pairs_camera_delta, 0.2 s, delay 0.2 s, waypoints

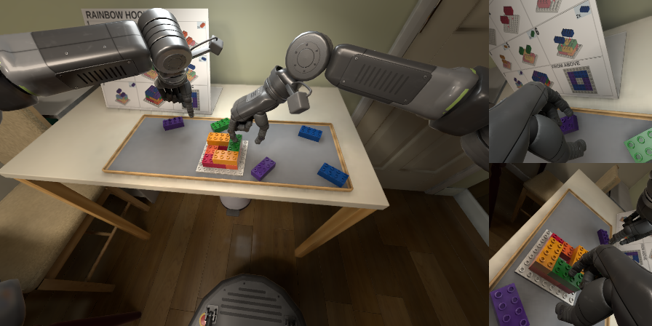R 8 -63 442, 1 60 80, -99 -10 8, 27, tips 15 20 124, 15 80 126, 7 43 74, -10 40 66, -21 39 59. L -173 -166 507, 3 61 79, 52 67 -53, 24, tips 15 -20 125, 15 -74 125, 6 -43 74, -10 -40 66, -21 -39 60. Base. Head 6 39. Camera 1199, -3 -61 -80

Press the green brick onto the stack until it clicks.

R: position x=+6 y=-5 z=-10 rotation rx=+0.0 ry=+0.8 rz=-0.8 grip=-1 thumb thumb_x=+0 thumb_y=+1 thumb_z=+0 index index_x=+0 index_y=-1 index_z=+0 middle middle_x=+0 middle_y=+0 middle_z=-1 ring ring_x=+0 ring_y=+1 ring_z=-2 little little_x=+0 little_y=+0 little_z=+0 | L: position x=+34 y=+3 z=-3 rotation rx=+0.2 ry=+0.0 rz=+0.1 thumb thumb_x=+0 thumb_y=+0 thumb_z=+0 index index_x=+0 index_y=+0 index_z=+0 middle middle_x=+0 middle_y=+0 middle_z=-1 ring ring_x=+0 ring_y=+0 ring_z=+0 little little_x=+0 little_y=+0 little_z=+0 | base forward=-1 left=+0 turn_left=+0.0 | head pan=+0.0 tilt=-0.1
